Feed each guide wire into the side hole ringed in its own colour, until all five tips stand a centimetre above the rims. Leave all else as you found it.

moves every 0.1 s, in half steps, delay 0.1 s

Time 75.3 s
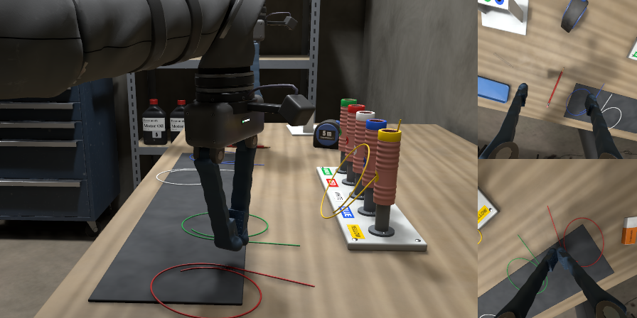C515 R498563378501600499450500414000e449500310 L507537528500600500507500400124e429485553

hold
hold
R500500500
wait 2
R495502491500512500500
R491506484500522500500
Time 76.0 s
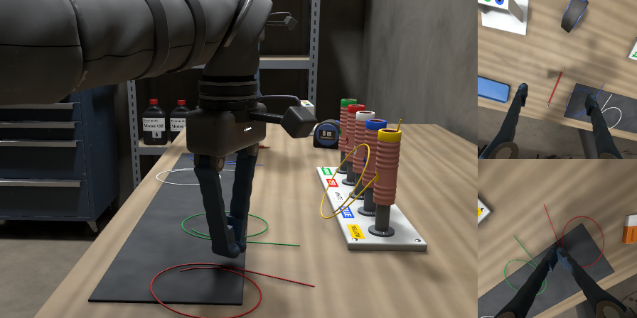C515 R497563377500600500448500414000e449500310 L507537528500600500507500400124e429485553

R490514482500530500500
R492518486500530500500
R496518493500522500500
R500514496
R504510500500500500500
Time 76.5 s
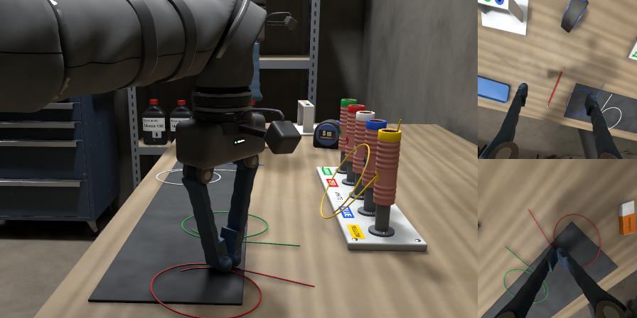C515 R496567375500600499434500425000e447501308 L507537528500600500507500400124e429485553

R508504502500492500500
R513502507500484500500
R516502509500478500500
R517502511500478500500
R516502509500482500500
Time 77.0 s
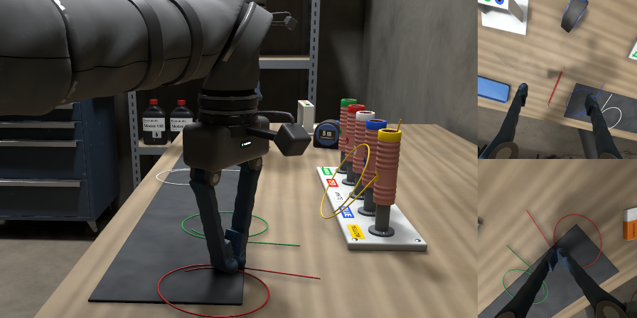C515 R498567376499600499442499418000e448501309 L507537528500600500507500400124e429485553

R510502506500488500500
R506498503502492499511
R507492501502484499500
R513486499502472499500e502502504
R532486496499462498500e508504514
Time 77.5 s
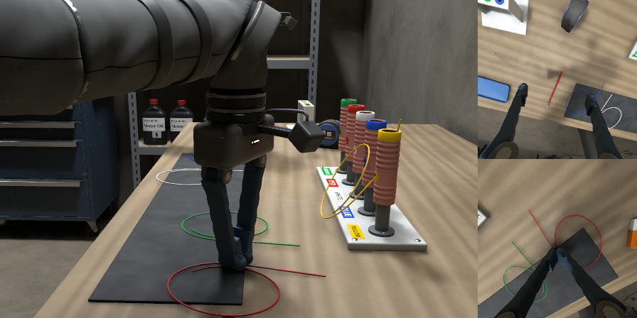C515 R500566376500600500452500412000e449501311 L507537528500600500507500400124e429485553

R552490494500460500500
R565496494500460500500
R565498494500462500500
R548500496499472498500
R529500498499484498500
